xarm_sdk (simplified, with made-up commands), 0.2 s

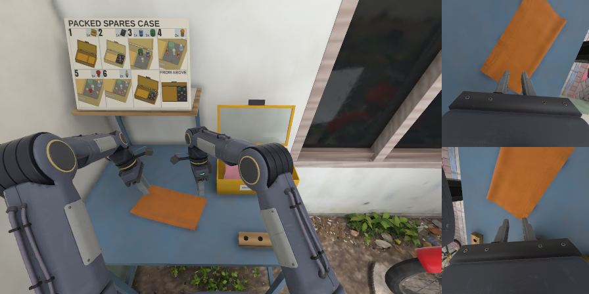R 497 83 81, -31 0 -95, 91 30 -30, 28. L 499 296 85, -14 -29 -95, -95 -22 21, 26. Base. Head 0 41. Camera 58 2 696, 75 0 -66, 0 -100 0
right.set_servo_cartesian([497.2, 83.0, 80.7, -162.6, -5.4, 106.3])
right.set_gripper_position(216)
left.set_servo_cartesian([498.9, 295.8, 84.7, 167.6, -14.3, -73.7])
left.set_gripper_position(200)
base.move(0.0, 0.0, 0.0)
head.move(0.1, 41.4)

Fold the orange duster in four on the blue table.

right.set_servo_cartesian([496.8, 83.0, 82.8, -165.3, -6.2, 113.6])
left.set_servo_cartesian([479.4, 285.6, 88.4, 168.7, -12.6, -66.4])
left.set_gripper_position(231)
base.move(0.0, -0.2, 0.0)
